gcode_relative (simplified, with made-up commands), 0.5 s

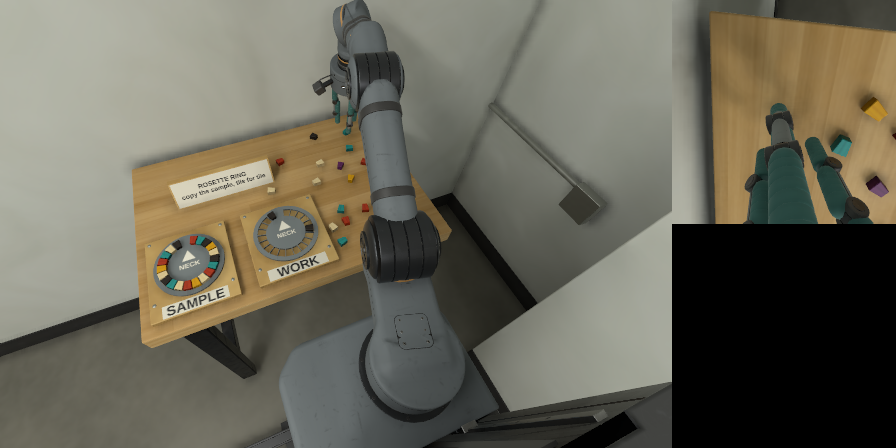R 738 -182 50, 14 -4 -99, -66 -75 -6, 42. Base. Head -22 56. Camera 7 142 681, 52 -21 -83, -37 -93 0

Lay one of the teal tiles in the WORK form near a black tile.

G91 G1 X2.9 Y-2.2 Z-1.2 A-0.1 B-0.6 C1.1 S42.0
